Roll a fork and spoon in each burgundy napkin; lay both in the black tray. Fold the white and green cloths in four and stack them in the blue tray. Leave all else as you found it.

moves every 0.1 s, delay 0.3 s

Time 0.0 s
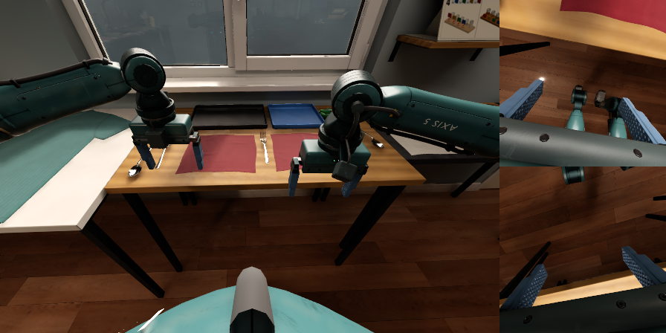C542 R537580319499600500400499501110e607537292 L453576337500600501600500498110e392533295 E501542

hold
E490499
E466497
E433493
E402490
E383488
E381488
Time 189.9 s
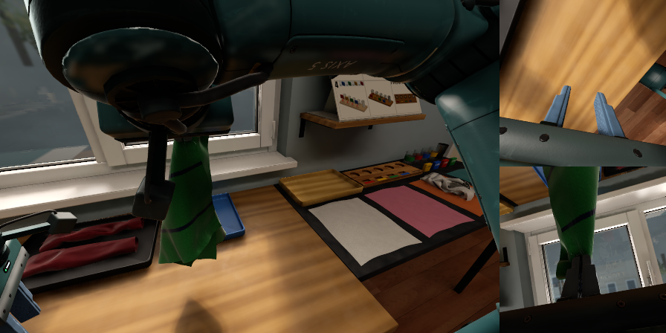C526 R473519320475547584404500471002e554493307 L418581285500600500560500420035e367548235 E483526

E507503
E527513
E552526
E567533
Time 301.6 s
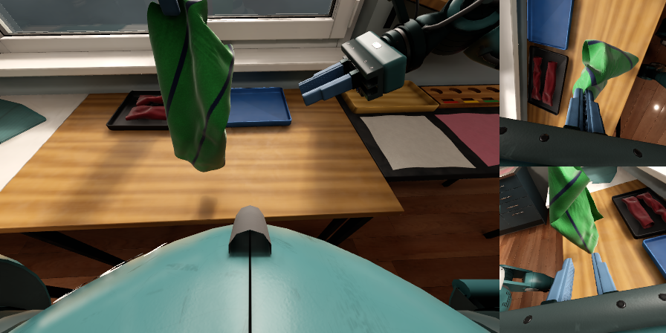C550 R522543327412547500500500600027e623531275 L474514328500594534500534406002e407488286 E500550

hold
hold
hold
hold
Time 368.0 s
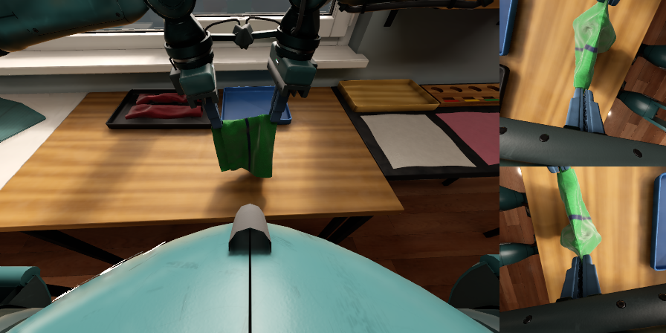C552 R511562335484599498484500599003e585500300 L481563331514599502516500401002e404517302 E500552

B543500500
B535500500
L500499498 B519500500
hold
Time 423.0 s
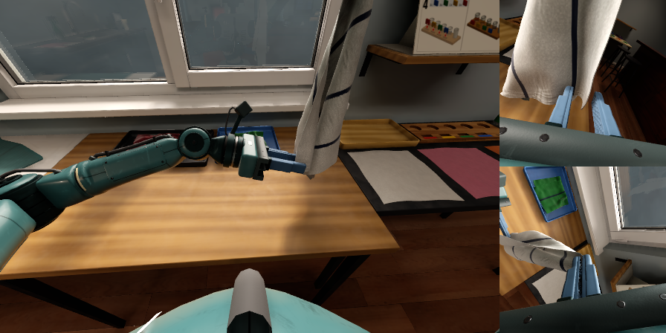C542 R534492338501571571501429571002e596482268 L526563326598522499503482402020e404562298 E500541

hold
hold
hold
hold
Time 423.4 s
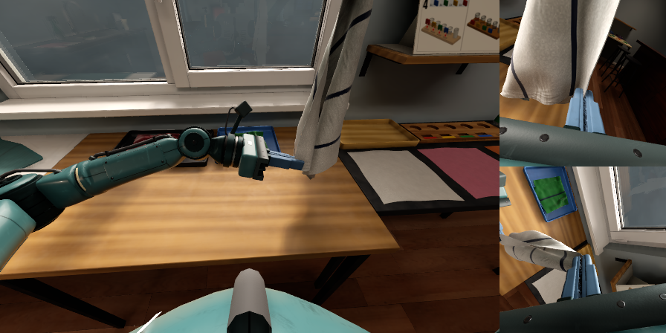C542 R534492338501571570501430571002e596482268 L526563326598522499503482402002e404562298 E500541

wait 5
R500500499 L496498499501500501500
R500501499499500501500 L492495499502500503500
R500501498498499501500 L488492498503500504500
R500501497498499501500 L484490498503500504500
R500501497497499502500 L480488498504500505500
R500502496497499502500 L476485498505500507500
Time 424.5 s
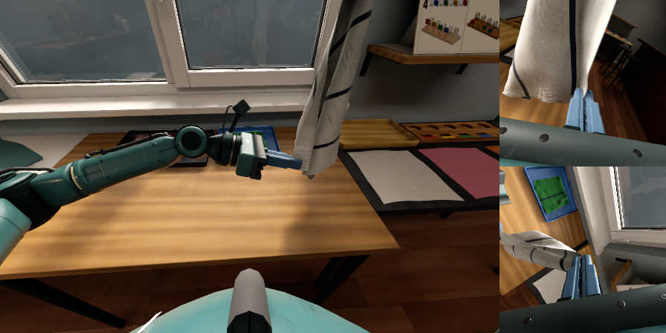C542 R534492338500572570501430572002e596482268 L524562326597525500504484401002e401559298 E500541

R500503495496499502500 L472482498506500508500
R500504495495499503500 L469481497506500509500e480476488
R499506495495499503500 L468480497506500509500e481475487
R500508495495499502500 L469480497506500510500
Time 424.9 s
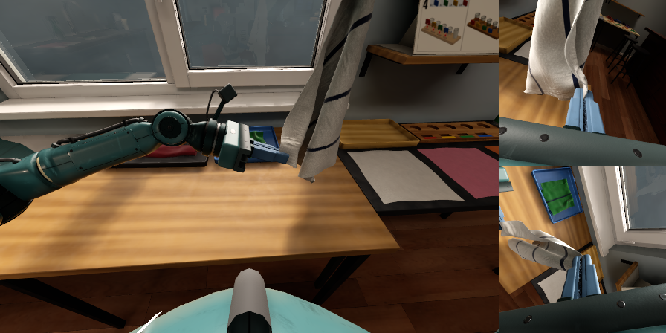C542 R535493336497575566502434575002e597483268 L514556325594533502505491401002e393551294 E500541

R500509494495499502500 L471481497505499511500
R499509494494500502500 L474483498504499512500
R499510494494500502500 L478485499503499513500
R498510495495499502500 L480486499501499514500
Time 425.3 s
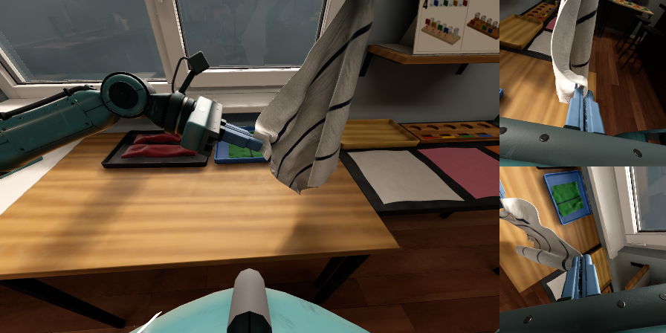C542 R534496333492580560503441580002e599484269 L499546323587548507507501400002e386541288 E500541

R499510494495499502500 L481486499501499514500
R499509494494499502500 L480485499501499514500
R498509494494499503500 L480485499501499514500e502477498
R499509494494500503500 L480486499502499514500
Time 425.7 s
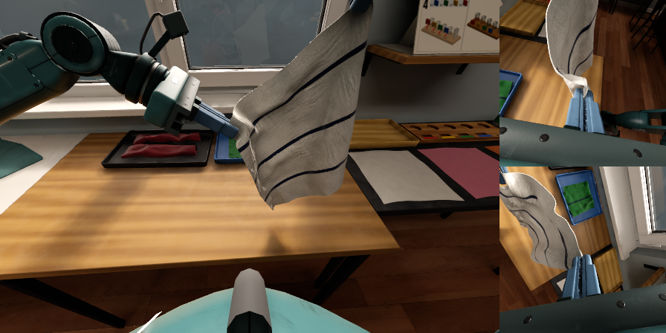C542 R534500331490584553504447584002e600486270 L490540323577563509508505400002e385532287 E500541

R499510494494500502500 L480486499502499514500
R499511494495499502500 L480485499501498514500
R499511494495499502500 L480485499501498514500
R499511494494499502500 L480485499501499514500
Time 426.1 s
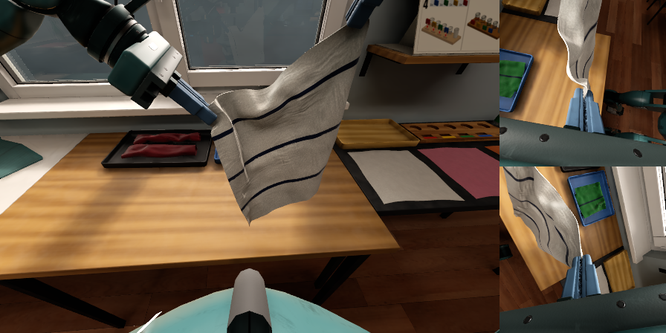C542 R533504328486588546505454589002e601487271 L481533322562577512508509401002e386522286 E500541

R499512494494499502500 L482488499502499514500
R499512494494499501500 L485491499502499514500
R499511494494499502500e503502500 L488493498502499514500
R499511494494499502500 L489494497502500514500
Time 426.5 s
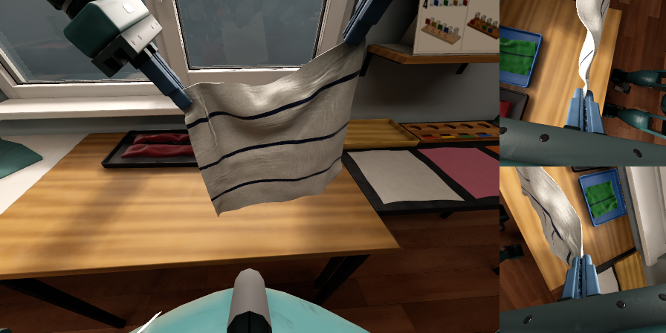C542 R533509326483591538505462592002e603490272 L472527321544589514508512401002e389515287 E500541

R499511494495499502500 L490494497502500513500
R499512495495499502500 L490495498502500513500e509484498
R499511495495499502500 L491495498502499512500e507481494
R499509495495499501500 L492495498502499511500e506481493
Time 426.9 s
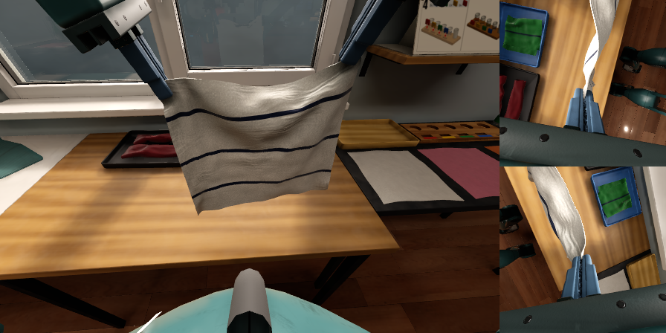C542 R532514323480593530505470595002e604492272 L467524320524595517506516401002e393508287 E500541

R499507496496499501500 L493496498502500509500e505484493
R500506497497499501500 L494497498501500507500e504488494
R500504497 L496498499501500505500e503490495
R500503498499500500500 L497498499501500504500e503492496
